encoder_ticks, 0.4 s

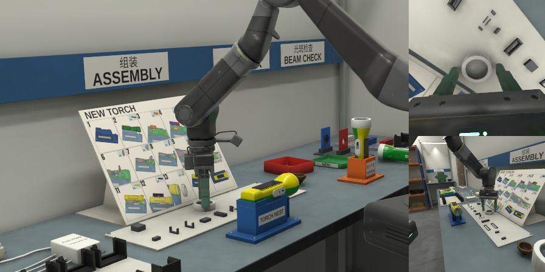R joints -39 56 76 0 48 -27, 537 306 833, 0 0 -100, -91 41 0, 68. Torso joints 478. Base. Camera -784 1014 1240, 87 -47 -16, -48 -88 -4
1602,2689,2914,2050,2590,1742,68,478,0,0,2048

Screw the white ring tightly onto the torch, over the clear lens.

1602,2703,2914,2050,2576,1741,68,478,0,0,2048
